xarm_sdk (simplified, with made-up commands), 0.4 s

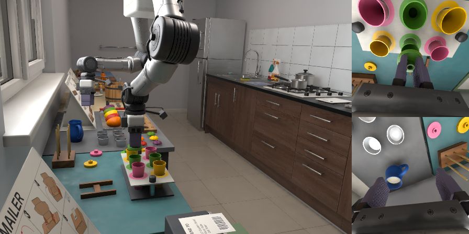R 244 -183 985, 1 15 -99, 18 97 15, 94. L 98 234 926, 0 0 -100, 10 100 0, 16. Base. Camera 265 1199 1262, -30 -92 -24, -95 30 4
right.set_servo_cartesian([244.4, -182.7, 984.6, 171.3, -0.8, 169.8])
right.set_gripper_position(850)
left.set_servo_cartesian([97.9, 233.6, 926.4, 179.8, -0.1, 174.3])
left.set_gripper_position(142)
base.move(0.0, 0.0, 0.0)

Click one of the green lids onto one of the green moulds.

right.set_servo_cartesian([244.4, -182.6, 984.6, 171.3, -0.8, 169.8])
left.set_servo_cartesian([96.8, 232.5, 895.9, 179.9, -0.1, 174.3])
left.set_gripper_position(233)
base.move(0.0, 0.1, 0.0)
